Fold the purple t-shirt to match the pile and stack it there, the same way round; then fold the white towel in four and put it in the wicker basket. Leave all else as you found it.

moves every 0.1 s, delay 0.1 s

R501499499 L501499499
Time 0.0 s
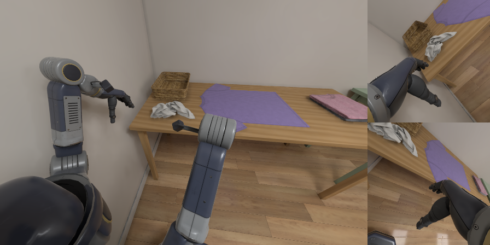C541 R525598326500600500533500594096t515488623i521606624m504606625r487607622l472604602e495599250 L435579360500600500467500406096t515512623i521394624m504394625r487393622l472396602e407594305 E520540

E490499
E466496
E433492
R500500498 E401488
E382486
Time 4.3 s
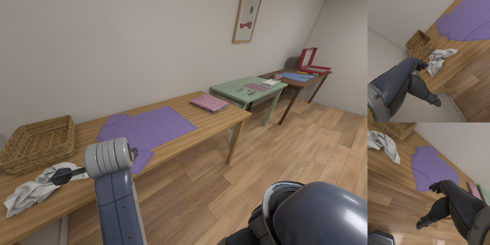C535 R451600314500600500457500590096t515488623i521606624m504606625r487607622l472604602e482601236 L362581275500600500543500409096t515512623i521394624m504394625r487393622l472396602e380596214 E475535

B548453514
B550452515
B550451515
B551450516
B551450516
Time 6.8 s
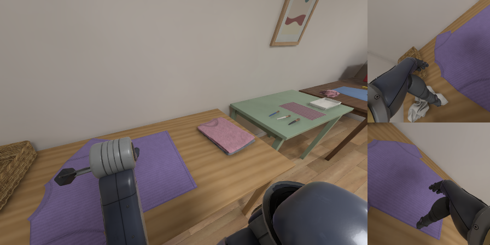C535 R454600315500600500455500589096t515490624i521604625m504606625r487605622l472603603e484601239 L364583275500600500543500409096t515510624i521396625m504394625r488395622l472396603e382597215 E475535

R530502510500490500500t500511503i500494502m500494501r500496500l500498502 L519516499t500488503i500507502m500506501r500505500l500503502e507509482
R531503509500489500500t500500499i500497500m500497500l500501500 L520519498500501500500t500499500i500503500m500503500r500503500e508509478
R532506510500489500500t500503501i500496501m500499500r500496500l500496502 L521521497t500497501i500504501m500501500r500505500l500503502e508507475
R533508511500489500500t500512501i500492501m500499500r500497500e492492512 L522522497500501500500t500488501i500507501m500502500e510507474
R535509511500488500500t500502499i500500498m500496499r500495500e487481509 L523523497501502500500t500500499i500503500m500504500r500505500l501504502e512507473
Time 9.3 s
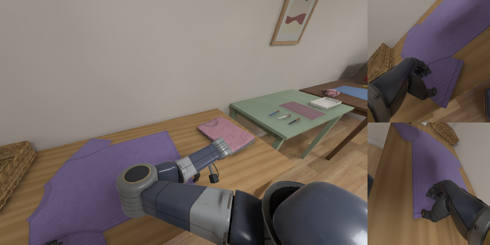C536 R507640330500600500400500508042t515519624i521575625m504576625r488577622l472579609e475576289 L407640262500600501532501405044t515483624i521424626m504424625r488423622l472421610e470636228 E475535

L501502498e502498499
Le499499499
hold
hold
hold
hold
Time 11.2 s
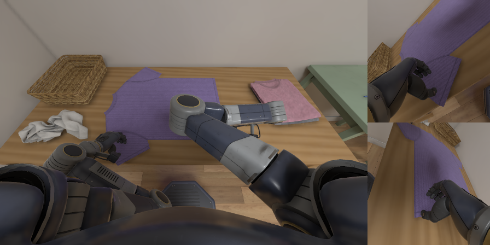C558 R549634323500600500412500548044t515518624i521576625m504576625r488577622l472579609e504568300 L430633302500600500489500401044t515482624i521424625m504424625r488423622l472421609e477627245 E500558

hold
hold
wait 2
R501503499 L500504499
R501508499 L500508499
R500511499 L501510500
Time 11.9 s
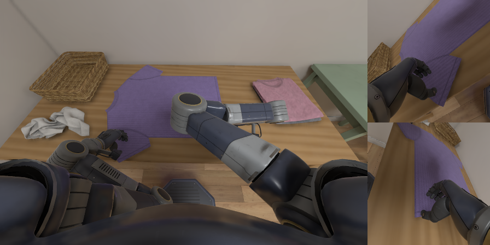C558 R550635323500600500412500548044t515518624i521576625m504576625r488577622l472579609e504568300 L431635303500600500489500401044t515482624i521424625m504424625r488423622l472421609e478627246 E500558

R500511499 L501508499
R500508499
R500504499 L500500499
R500502499 L500500499
R500502499 L500501499
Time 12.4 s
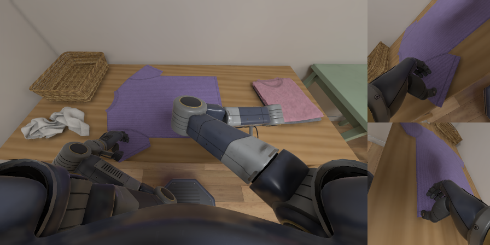C558 R550639323500600500412500548044t515518624i521576625m504576625r488577622l472579609e505571300 L431637303500600500489500401044t515482624i521424625m504424625r488423622l472421609e481625246 E500558

R501502499 L500502499
R501502499 L500502499
R500503499 L501502499
R500503499 L501502500
R500502499 L500502500
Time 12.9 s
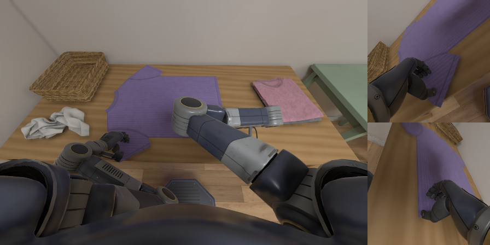C558 R550641323500600500412500548044t515518624i521576625m504576625r488577622l472579609e505572300 L431639303500600500489500401044t515482624i521424625m504424625r488423622l472421609e482624245 E500558

R500502500 L500502499
R500502500 L500502499
R500502499 L500502499
R500502499 L500502499
R500502499 L500502499
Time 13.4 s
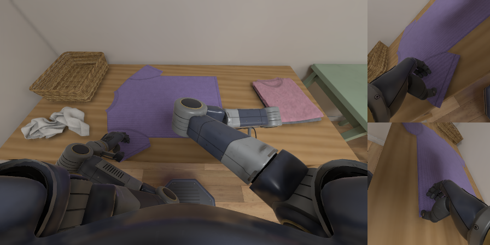C558 R550642323500600500412500548044t515518624i521576625m504576625r488577622l472579609e505573300 L431640303500600500489500401044t515482624i521424625m504424625r488423622l472421609e483624245 E500558

R500502499 L500502499
R500502499 L501502499
L501502499
hold
hold
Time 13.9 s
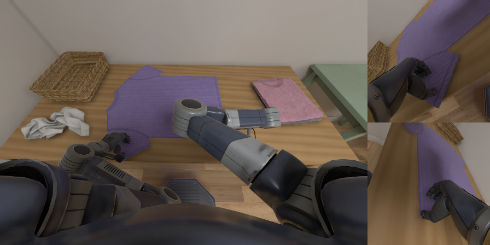C558 R550643323500600501412500548044t515517624i521576625m504576625r488577622l472579609e505573300 L431641303500600500489500401044t515482624i521424625m504424625r488423622l472421609e485623245 E500558

hold
R501501499i501500501 L500501499
R501502499m500501501 L500503499
Rt501500501
L500501499
L500501500
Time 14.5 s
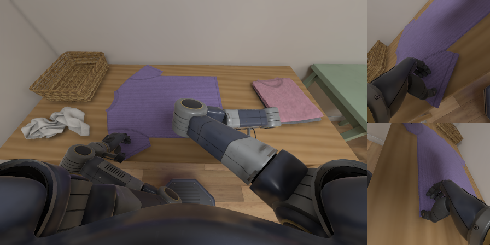C558 R550643323500600501412499548044t515518625i521576626m504576625r488577622l472579609e505573300 L431642303500600500488500401044t515482624i521424625m504424625r488423622l472421609e485623245 E500558

Rm499500500 L500502500
L500502499
Rt500500499 L501502499
L501503499
Ri500499499 Li500499500
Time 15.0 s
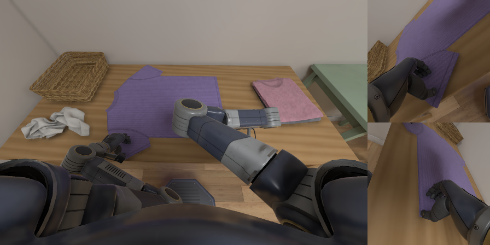C558 R550643323500600501412499548044t515518624i521576626m504576625r488577622l472579609e505573300 L431643303500600501489501401044t515483624i521424625m504424625r488423622l472421609e486622245 E500558

Rm500501500 L500502499
R500502499
Ri499500500
hold
Lt500500501
Rt501500501m501501501 Lm499500501
Rt501502500i500498500m501498500r500498500l500498500 Lt500498500i501502500m499502500r500502500l500501500
Rt501506500m500499500r500494500l500494500 L500502500t500494499i500503500m500502500r500507500l500507500
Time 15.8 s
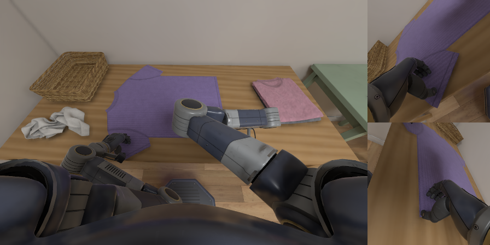C558 R550643323500600501412499548044t515518624i520576625m504576625r488577622l472579609e505573300 L431643303500600500489500401043t515482625i521424625m504424625r488423622l472421609e486623245 E500558

R499502500t501515497i500493499m500496499 L500502501t501486497i500507499m500504499
R498502500t502525494i500487498m500493499l500496500 L501502502t502477495i499512498m501506499r500505500
R498502500t503530490i500483496m500490498r500497500l500497500 L501502502t502474492i500515497m500508498r500503500l500503500
R498501500t502521493i500486497m500491499r500496500l500496500 L500501501t502480493i500513497m500508498r500504500l500504500
R498501500t500508498m500493499r500494500l500494500 L500501500t501492498r500505500l500505500
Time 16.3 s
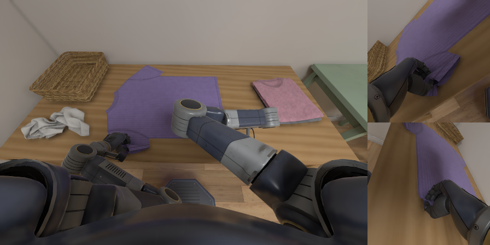C558 R549643323500600501412499548003t517546617i521561623m504567623r488570622l472571609e505573300 L431643304500600500488500401006t517456618i521438623m504433623r488431622l472429610e486623245 E500558

R498501500t500501501i500495500r500494500l500494500 L500501501t500501502i500504500m500504501r500506500l501506500
R498502500t499497502i500496500m500497500r500494500l500494500 L500501501t499504503i500503500m500502501r500505500
R498502500t499495503i500498500m500499501 L500502501t499504502r500504500l500504500
R498502500m500499501r500496500l501497500 L501502502i500502500m500502500r500504500l500504500
R498502500l501497500 L501502502t500501501m500501501
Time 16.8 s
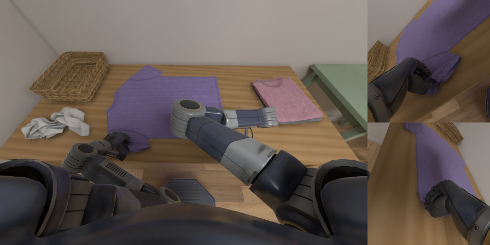C558 R548643324500600501413499548001t516543620i521558623m504561623r488561622l472563609e504573299 L431644305500600501488501401002t516457620i521442623m504438623r488439622l472437610e485623245 E500558

R498502501t500499501i500499501m500499501r500498500 L500502502t500499500m500501501
R498502501t501506498i500496500m500498500 Lt501490497i499505499m500503500r500501500l500501500
R498502501t501510496i500495499m500497500r500499500l500499500 L500503502t501487495i499507498m500503499r500501500l500501500
R498502501t502517493i500491497m500495499r500498500l500498500 L501503502t502481491i499510496m500505498r500502500l500502500
R497502501t502518492i500490497r500498500 L501502502t503479490i500512496m500505499r500502500l500502500
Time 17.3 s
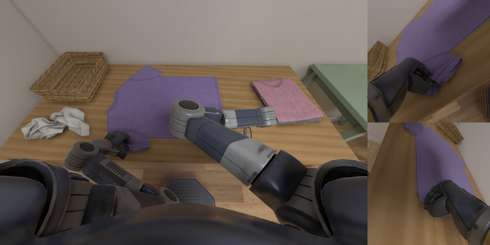C558 R547643325500600501412499548000t516543621i521556623m504558623r488558622l473560609e503573299 L431644307500600501489501401000t516457621i520443623m504442623r488442622l472440610e484624245 E500558

R497502501t503520490i499488495m500494498r500497500l500498500 L500502502t503477488i500513495m500504499
R498502501t503517491i499488495m500495498r500497500l500497500 L500503502t504477488i500515495m500504499r500502500l500502500
R498502501t504518491i499487495m500495499 L501503502t504476488i499516494m501504499r500502500l500502500
R497502501m501495498r500498500l500498500 L501502502r500502500l500502500
Rt505518490i498486494m501494498r500498500l500498500 Lt504475487i498516494m500505499r500502500l500502500
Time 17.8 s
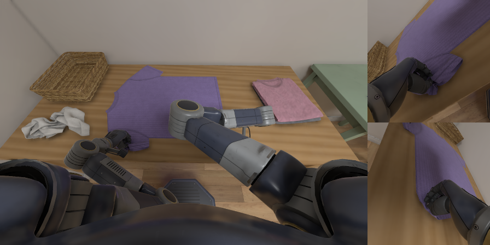C558 R546643325500600501413500548000t514551619i522553623m504554623r488554622l473556609e502572299 L431643308500600501489501401000t515455621i522444624m504445623r488445622l472443610e483624245 E500558

Rt505519490i498486494m501494498r500498500l500498500 Li498517493m500506498r500502500l500502500
Lt504475486r500502500
Rt506520489m500493497 Lt504474486i498517493m501506498l500502500
Ri499484493r500499500l500499500
Lm500506497r500501500
L500502500i498518492m500507497
Rr500499500 Lt504473485
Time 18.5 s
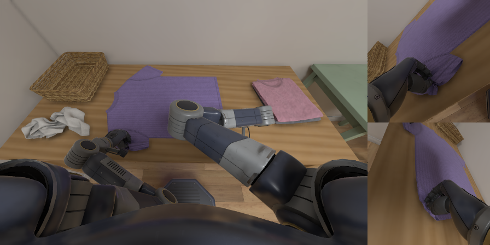C558 R546643325500600501412499548000t513551619i519554624m503554624r488552622l472553609e502572298 L431643308500600501488501401000t515455622i521444625m504446624r488448622l472446610e483624245 E500558

hold
hold
Lr500501500
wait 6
R500497501 L501493501e486505495
R500491502 L501483502i502519492e471511491
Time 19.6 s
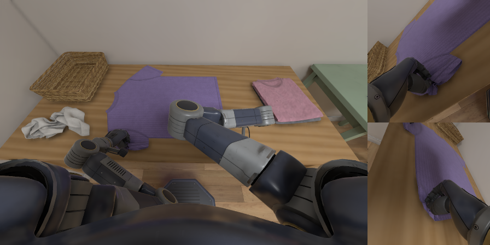C558 R546643325500600501412499548000t512551619i518554624m503554624r488551622l472553609e502572298 L431643308500600501489501401000t513455621i517444625m504446624r488449622l472446610e482624245 E500558

R500487502t506520488m501493497l500499500 L500478504l500501500e462513492
R500486501i502482492 L500477505e456513496
R500486503 L500478508e450511499
R500490504t502492506i502497501m501497502r500496500l500496500 L501483508e457507501
R501495502t501492505i499498501r499500500l500499500 L501492504e478502501
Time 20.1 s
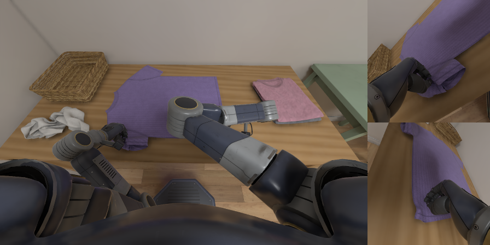C558 R546637327500600501412500548000t514551619i522553624m503553624r488551622l472552609e502569298 L431632311499600500489500401000t512455621i517444625m504446624r488449622l472447610e462631241 E500558

R501499500t501493503m500501500r500501500l500502500 L500498500500500499500e495500500
Rt502511496i498489496m500495497
Rt503512495i499489495r500501500
R500499499t502503499i499494498m500497499
Rt501498501i500497499m500498500
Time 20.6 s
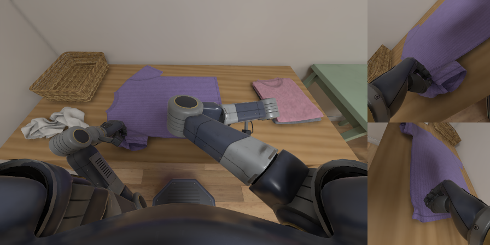C558 R546636327500600500412500548000t514548622i521553626m503552625r488551622l472553609e502568298 L431630312500600500489500401000t513455621i517444625m504446624r488449622l472447610e456632241 E500558

Rt501498500
hold
R501500499 L501499499
Rt501500500
Rt501500500
Rm501499499
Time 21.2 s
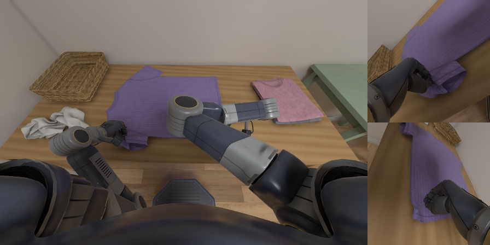C558 R546636327500600500412500548000t514546622i522553626m504551626r487551622l472553609e502568298 L432630312500600500488500401000t513455621i517444625m504446624r488449622l472447610e456632241 E500558

hold
R500500499500501500500t501498500i500499499m500501499r500502500l500501500
R500500500500504500500t500487502i501510501m500511501r499512501l498510502
R501500501500507500500t500472502i501520502m499525502r500524501l497522502
R501500501501509501500t500468501i500525500m500524500r500524500l501527499
R501500500501511501500t500478500i499518499r501515499
R501500500500512500500i499511498m501509498r500510499l502510498
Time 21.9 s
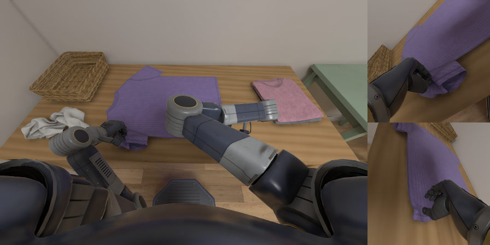C558 R546636328499600501417499556037t514521625i523572627m503573627r487573623l470574611e501567298 L432630312500600500488500401000t513455621i517444625m504446624r488449622l472447610e456632241 E500558

R500500501500512500500t501497500
R500501501501513500500i500502500m500503500r500503500e495489496
R501501500501514500500t501501500i499500500
R501501500500514500500l501500500
R500501500500514501500
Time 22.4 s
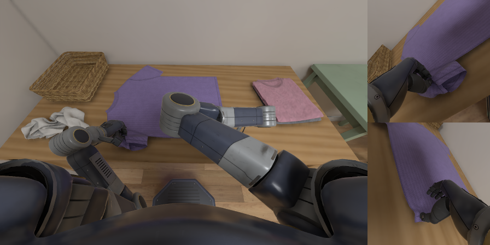C558 R546637329499600502434498575057t515511624i521583626m504582625r487582622l472584609e498563295 L432630312500600500488500401000t513455621i517444625m504446624r488449622l472447610e456632241 E500558

R501502500501514501500
R501503499501513500500
R500503499500511500500
R500504499500510500500
R500505499501509500500e498495496
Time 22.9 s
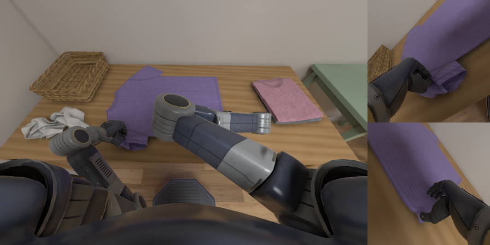C558 R546638329499600502454497589056t515512624i521582625m504582625r487582622l473584609e495560291 L432630312500600500488500401000t513455621i517444625m504446624r488449622l472447610e456632241 E500558

R500505499501507500500
R501505499500506500500
R501504499500505500500
hold
hold
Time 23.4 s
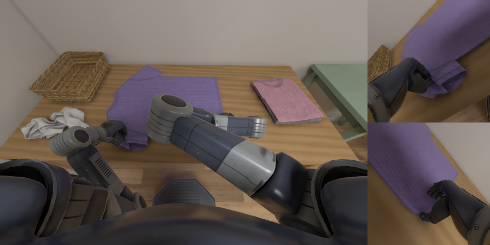C558 R546641329499600503467497594056t515512624i521582625m504582625r487582622l473584609e493558289 L432630312500600500488500401000t513455621i517444625m504446624r488449622l472447610e456632241 E500558

hold
hold
R501504501
R501507502
R500507501
R500504500
